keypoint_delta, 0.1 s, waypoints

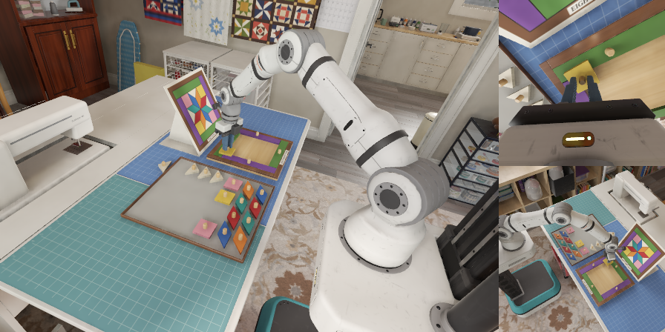R -16 610 947, 0 100 1, 66 0 76, 20. Base. Camera 662, 7 59 80, 99 -12 0

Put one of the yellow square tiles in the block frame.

R500505500500501500499501500 B500500500
